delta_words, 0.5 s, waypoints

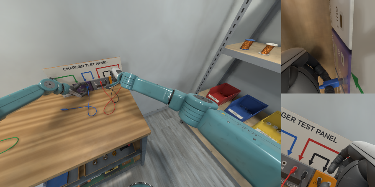R -178 343 495, -48 80 37, -23 -52 82, 11, tips 17 28 106, 17 65 108, 7 43 74. L -359 409 513, 54 7 84, -6 -99 13, 0, tips 16 -35 106, 19 -54 109, 7 -45 62. Base. Head 0 43. Camera 471, 0 68 73, 100 0 0

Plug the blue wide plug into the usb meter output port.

R right 0t500500500i500501500m500500500 L left 3 up 1 away 1 tipaway 0t502492496i502509495m500500500 B500500500
